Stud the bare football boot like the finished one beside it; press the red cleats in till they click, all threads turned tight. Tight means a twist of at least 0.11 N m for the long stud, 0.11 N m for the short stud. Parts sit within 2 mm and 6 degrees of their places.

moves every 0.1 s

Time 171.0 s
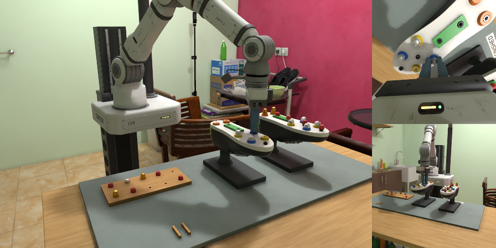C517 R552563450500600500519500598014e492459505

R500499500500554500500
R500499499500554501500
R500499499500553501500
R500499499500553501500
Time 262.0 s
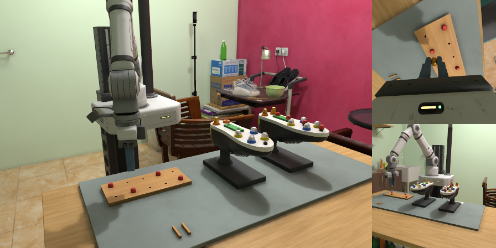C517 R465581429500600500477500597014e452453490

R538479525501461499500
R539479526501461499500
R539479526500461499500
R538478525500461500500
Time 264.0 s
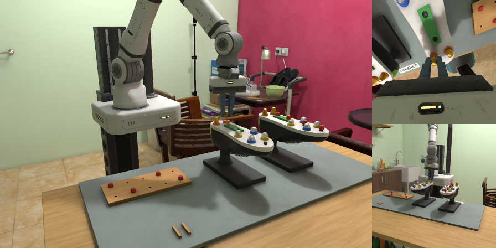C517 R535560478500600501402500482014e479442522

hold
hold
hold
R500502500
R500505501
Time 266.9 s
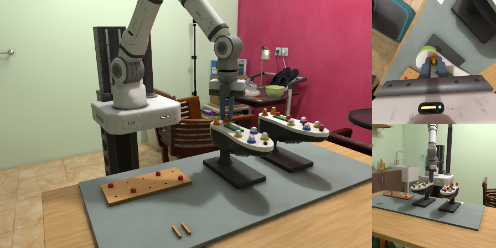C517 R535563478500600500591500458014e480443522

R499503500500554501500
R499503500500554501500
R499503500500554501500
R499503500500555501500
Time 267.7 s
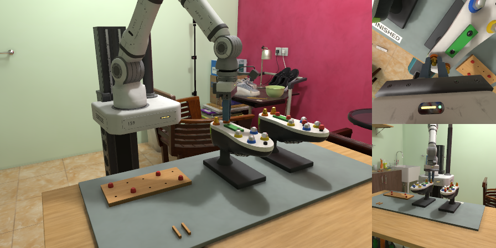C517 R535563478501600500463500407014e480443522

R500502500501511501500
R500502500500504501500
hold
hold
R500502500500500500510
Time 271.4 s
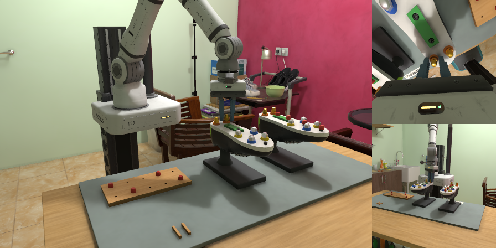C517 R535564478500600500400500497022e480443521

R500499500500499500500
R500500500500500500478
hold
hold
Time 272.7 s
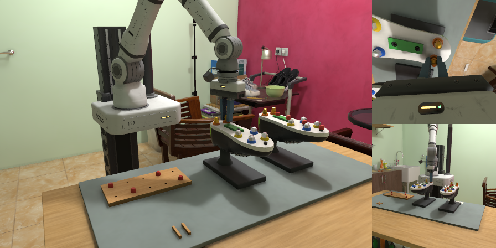C517 R535564478500600500437500577014e480443521

R500499500500553500500
R500499500500553501500
R500499500500554501500
R500499500500554501500
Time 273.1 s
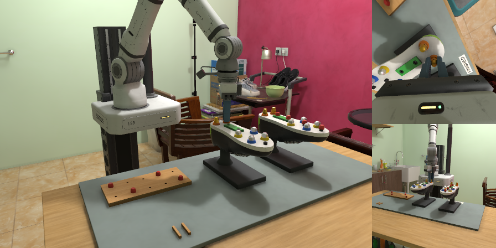C517 R535564478500600500512500599014e480443522

R500499500500553500500
R500499500500553500500
R500499499500554501500
R500499499500554501500
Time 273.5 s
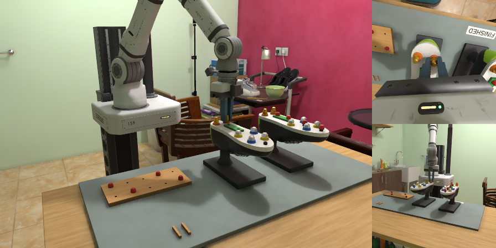C517 R535564478500600500580500560014e480443522

R500499499500553501500
R500499499500553500500
R500499499499554501500
R500499499499554501500
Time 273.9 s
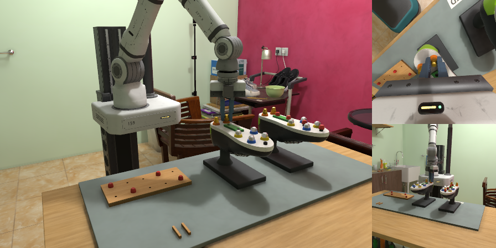C517 R535564478500600500599500484014e480443521

R499499499500553501500
R499499499500553500500
R499499499500554501500
R499499499500554501500
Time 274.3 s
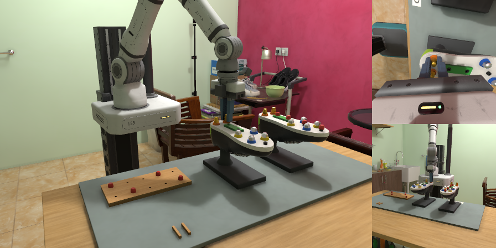C517 R535564478500600501557500418014e480443521

R499499499499553501500
R499499499500553501500
R499499500500554501500
R499499500500550501510
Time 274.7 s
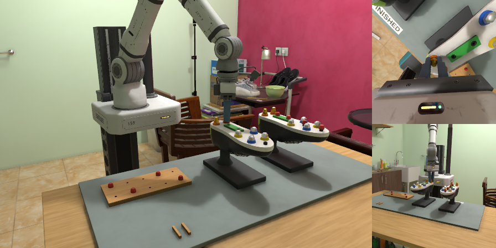C517 R535564478501600500480500402014e480443521

R499499500500531501507
R499499500500511501500
hold
R500500500500496500500
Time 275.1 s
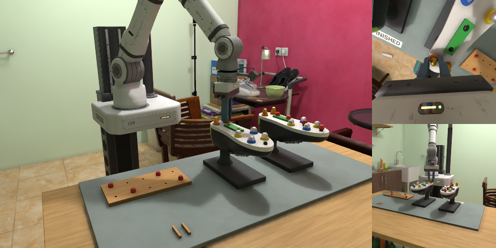C517 R535563478500600500454500411021e480443521

R500500500500478500500
R500500501500458500500
R500500501500448499500
R500500500500447499500
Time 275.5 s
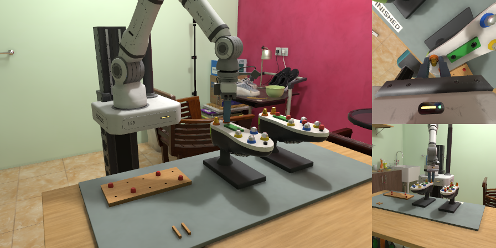C517 R535564478500600500505500400021e480443522

R499500500500447500500
R500500500500446500500
R500500500501446500500
R500499500501447499500
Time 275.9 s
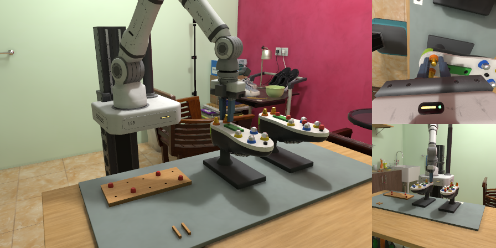C517 R535564478500600500576500435021e480443521

R500499500500447499500
R500500500500446499500
R500500500500446500500
R500500500500447500500
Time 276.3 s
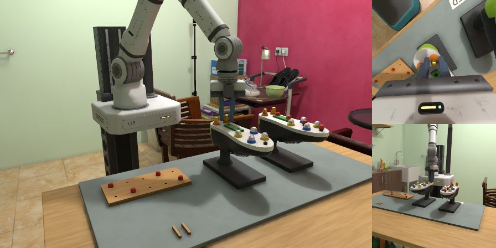C517 R535564478500600500600500509021e480443521

R500500500500447500500
R499500500500446499500
R500500500500446499500
R500499500500447500500
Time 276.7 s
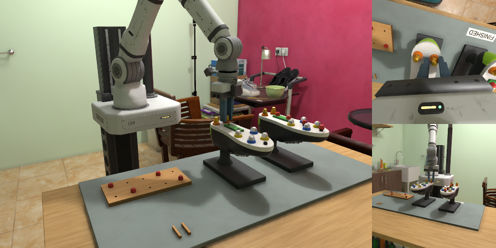C517 R535564478501600500562500578021e480443521

R500499501500447500500
R500500500500447500500
R500500500500446499500
R500500500500446499500
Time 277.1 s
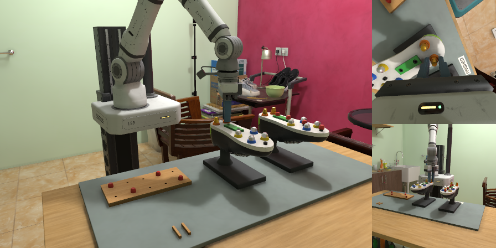C517 R535564478500600500487500599021e480443521

R499500500500447500500
R499500500500447500500
R500500500500446500500
R500499500500446499500
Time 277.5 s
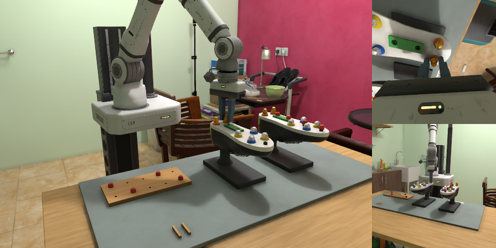C517 R535564478500600500419500559021e480443521

R500499500500447499500
R500500500500451500500
R500500500500469500500
R500500500500489500500
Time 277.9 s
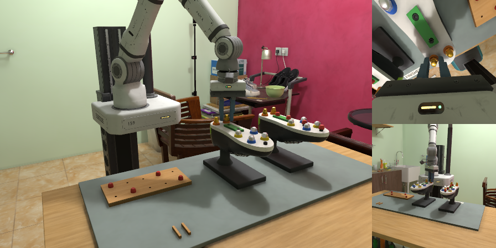C517 R535564478500600500400500497021e480443521

hold
R500500501500500500478
hold
hold
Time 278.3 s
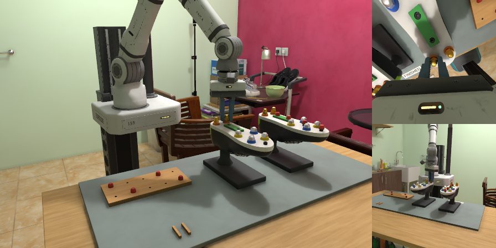C517 R535564478500600500400500495015e480443522

hold
hold
hold
R500499500500522500500
R500499500500545500500
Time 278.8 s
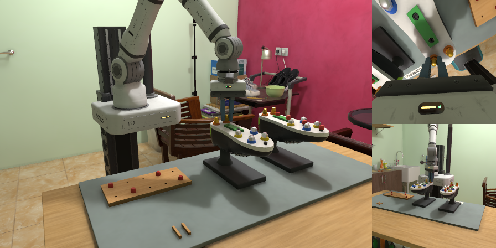C517 R535564478500600500400500508014e480443522

R500499500500553500500
R500499500500553500500
R500499500500553501500
R500499500500554501500
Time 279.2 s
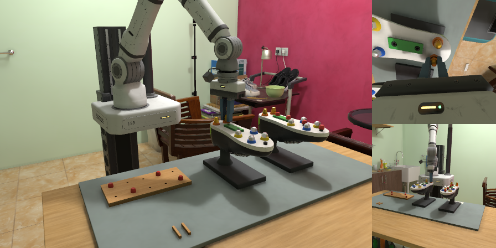C517 R535564478500600500436500577014e480443522

R500499500500554501500
R500499500500553501500
R500499500500553501500
R500499500500554500500
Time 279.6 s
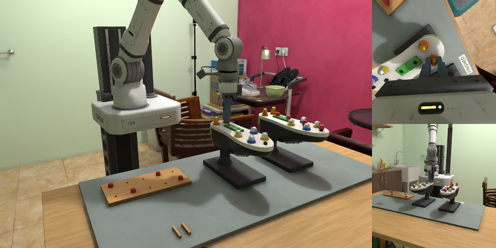C517 R535564478500600500512500599014e480443521

R500499500500554500500
R500499500500553501500
R500499500500553501500
R500499500500554501500
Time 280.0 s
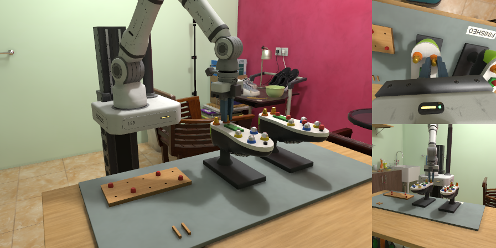C517 R535564478500600500580500561014e480443521

R500499500500554501500
R500499500500554500500
R500499500500553500500
R500499500500553501500
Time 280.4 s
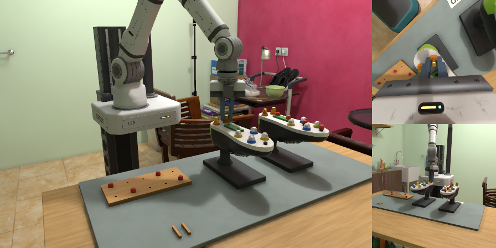C517 R535564478500600500599500484014e480443521

R500499500500554501500
R500499500500554501500
R500499500500554501500
R500499500500554501500
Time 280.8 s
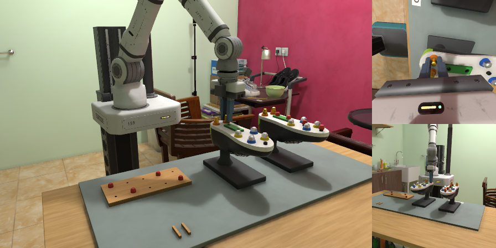C517 R535564478500600500557500418014e480443521

R500499500500553501500
R500499500500553501500
R500499500500554501500
R500499500500550500510
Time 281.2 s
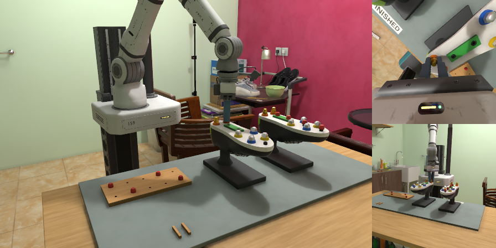C517 R535564478500600500480500402014e480443521

R500499500500531500507
R500499500500511500500
hold
R499500500500496501500
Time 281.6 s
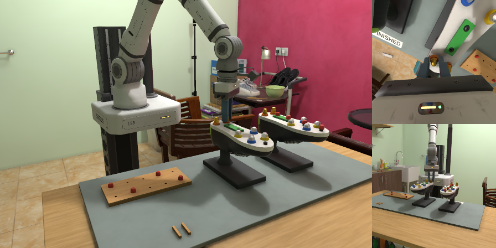C517 R535563478501600500454500411021e480443521

R499500500500478500500
R500500500500458499500
R500500500500448500500
R500500500500446500500
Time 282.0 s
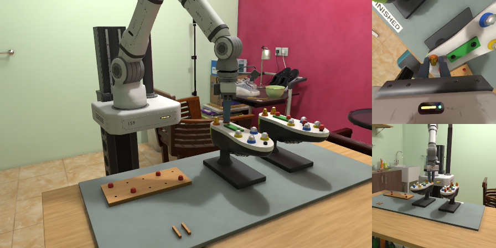C517 R535564478500600500505500400021e480443521

R500500501500447499500
R499499501500447499500
R499499500500446500500
R500500500500446500500
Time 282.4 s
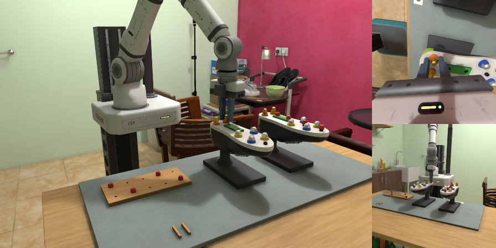C517 R535563478500600500576500435021e480443522

R501500500501447500500
R500500500501447500500
R500500500500447499500
R500500500500446499500
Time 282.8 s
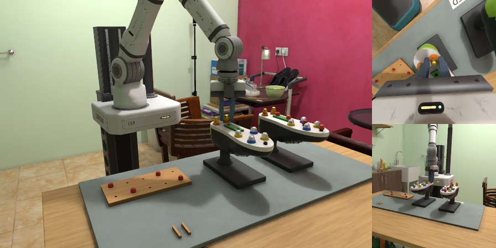C517 R535564478500600500600500509021e480443521

R500499500500446500500
R500500500500447500500
R500500500500447499500
R499500500500446499500
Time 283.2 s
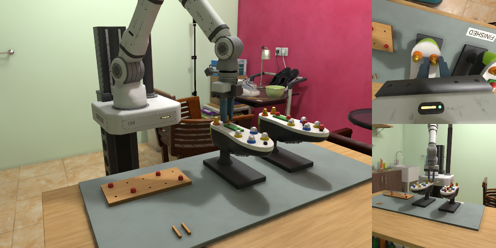C517 R535564478500600500563500578021e480443521

R499500500500446500500
R500500500500447500500
R501500500500447500500
R500499500500447499500
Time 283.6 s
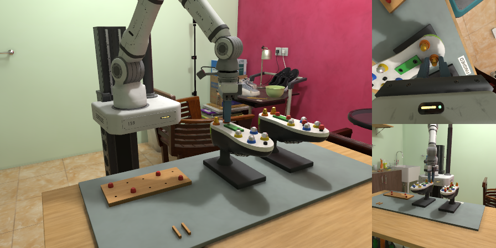C517 R535564478500600500487500599021e480443521

R500499501500446499500
R499500500500446500500
R500500500500447500500
R500500500500447500500
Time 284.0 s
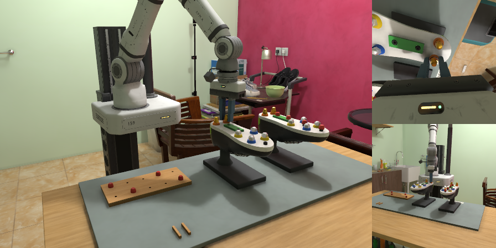C517 R535564478500600500420500559021e480443521

R500500500500446499500
R500500500500450499500
R500499500500469500500
R500499500500489500500
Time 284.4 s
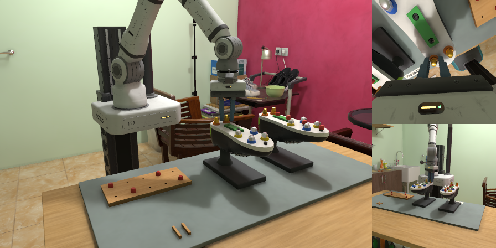C517 R535564478500600500400500497021e480443522

hold
R499500500500500500478
hold
hold
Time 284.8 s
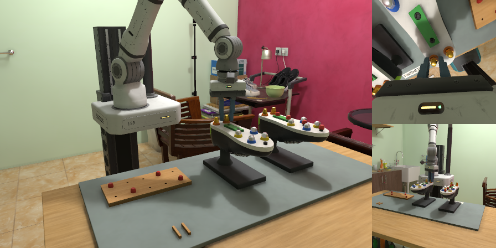C517 R535564478500600500400500495017e480443522

hold
hold
hold
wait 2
R500500500500523500500
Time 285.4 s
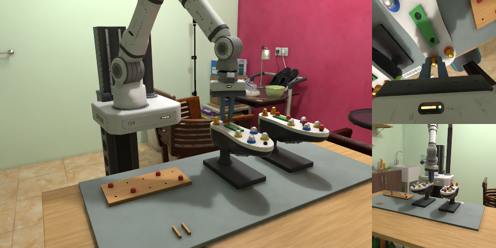C517 R535564478500600500400500499014e480443522

R500500500500545500500
R500500500500553501500
R500500500500553501500
R500500500500553501500
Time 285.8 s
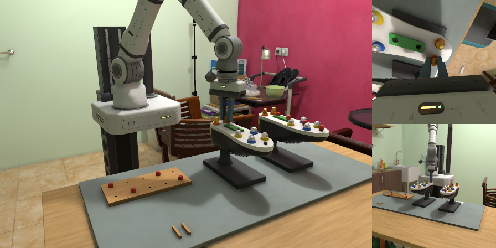C517 R535564478500600500429500570014e480443521

R500500500500554501500
R500500500500554501500
R500500500500553500500
R500500500500553500500
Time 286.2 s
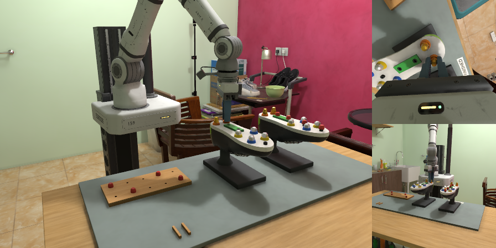C517 R535564478500600500502500600014e480443522

R500500500500554501500
R500500500500554501500
R500500500500553501500
R500500499500553500500
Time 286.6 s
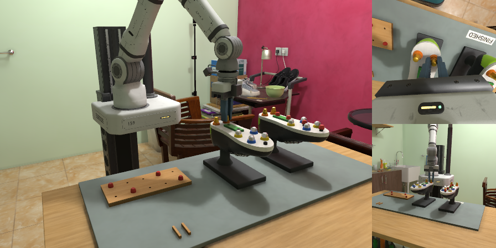C517 R535564478500600500573500568014e480443522

R500500499500553501500
R500500499500554501500
R500499499500554501500
R500499499499553501500
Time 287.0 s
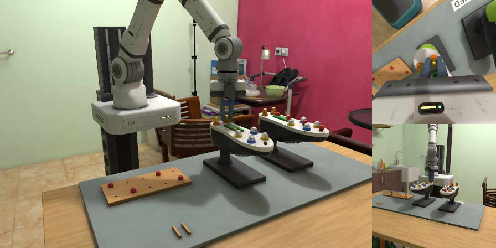C517 R535564478500600501600500494014e480443521

R500499499499553501500
R500499499500554500500
R499499499500554500500
R499499499500553501500
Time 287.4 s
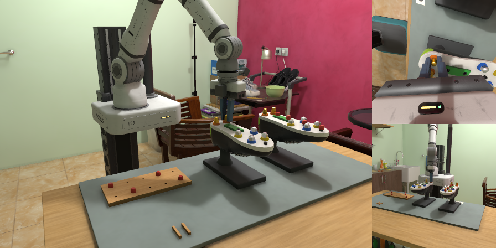C517 R535564478501600500565500424014e480443521

R499499499500553501500
R499499499500554501500
R499499500500554501500
R499499500500553501500
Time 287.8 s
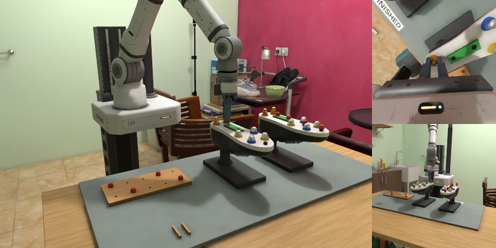C517 R535564478501600500490500400014e480443521

R499499500500550502510
R499499500500531501508
R499499500500511501500
hold
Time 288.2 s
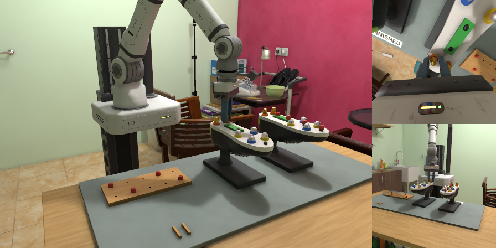C517 R535563478500600500454500411022e480443521

R500500500500496500500
R500500500500477500500
R500500500500458499500
R501500500500449499500
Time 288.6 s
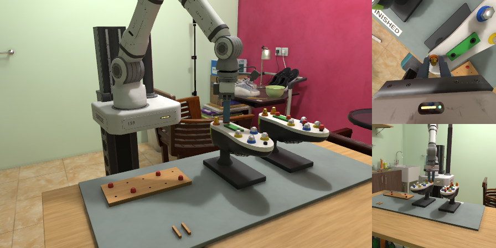C517 R535564478500600500495500400022e480443521

R500500500500447500500
R500500501500446500500
R500500501500446499500
R500500500500446499500
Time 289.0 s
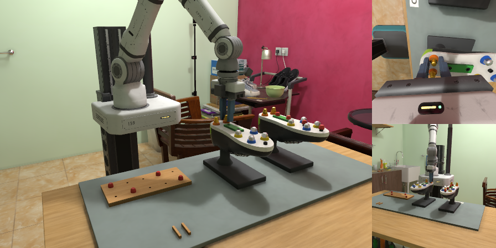C517 R535564478500600500569500427022e480443522

R499499500500447500500
R500500500500447500500
R500500500501446500500
R500500500501446500500
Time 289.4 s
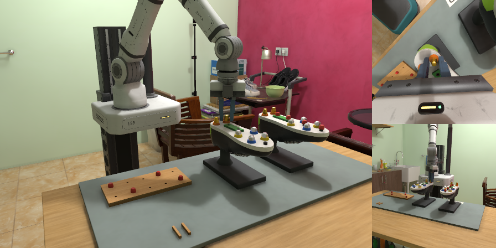C517 R535564478500600500600500499022e480443521

R500500500500447499500
R500500500500447499500
R499499500500447500500
R500499500500446500500
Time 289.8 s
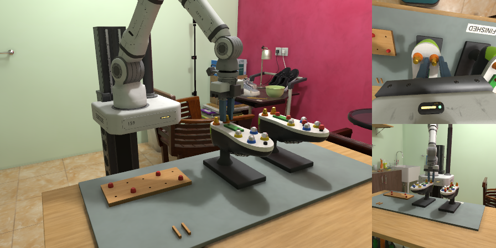C517 R535564478500600500570500571022e480443521

R500500500500446499500
R500500500500447499500
R500500500500447500500
R500500500500446500500
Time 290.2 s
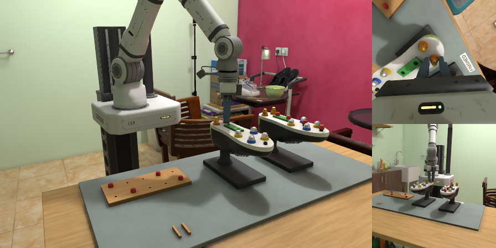C517 R535564478500600500497500600022e480443521

R500500500500446500500
R500499500500447499500
R500499501500447499500
R499500500500447500500
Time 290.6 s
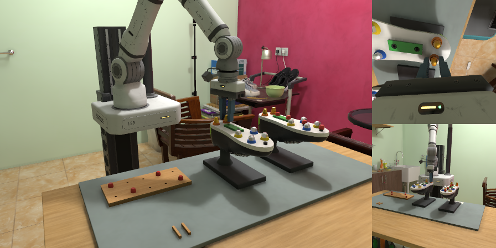C517 R535563478500600500426500567022e480443522

R500500500500446500500
R500500500500446499500
R500500500500450499500
R500500500500469500500
